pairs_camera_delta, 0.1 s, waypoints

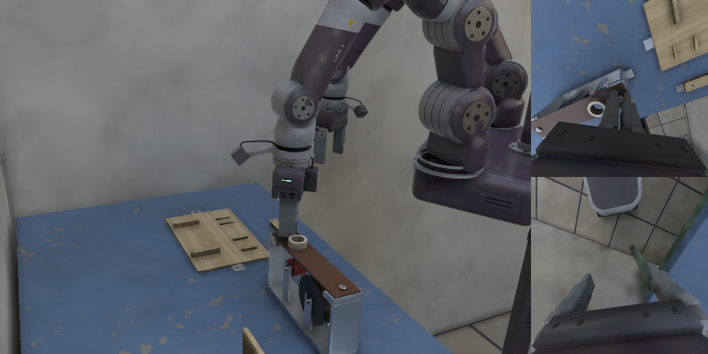R 167 -61 1382, -2 93 37, -56 29 -78, 94. L 39 90 926, -4 93 36, 19 -34 92, 10. Base. Camera 550, 3 -93 -37

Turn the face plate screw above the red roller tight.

R: position x=+0 y=+0 z=+0 rotation rx=+0.0 ry=+0.0 rz=+0.1 | L: position x=+0 y=+0 z=+1 rotation rx=-0.7 ry=+26.5 rz=+10.4 grip=-10 | base forward=+0 left=+0 turn_left=+0.0
